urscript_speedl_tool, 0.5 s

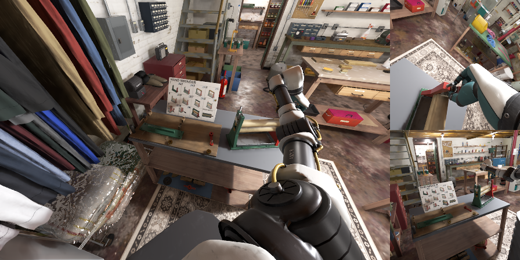R 531 434 574, -5 100 4, 98 5 -18, 8, tips 15 31 124, 15 63 125, 7 44 67, -10 42 59, -21 41 54. Base. Head -35 43. Camera 674, 1 71 70, 100 -2 0

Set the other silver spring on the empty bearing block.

speedl(in_tool([0.000, 0.000, 0.000, 0.00, 0.00, 0.00]), a=5)
rq_move(209)
set_thumb([-0.002, -0.018, 0.002])
set_index([-0.004, 0.021, 0.002])
set_middle([0.000, 0.000, 0.005])
set_ring([0.000, 0.000, 0.004])
set_little([-0.001, -0.001, 0.005])
set_base([0.000, 0.000, 0.000])
set_head([0.00, 0.00])
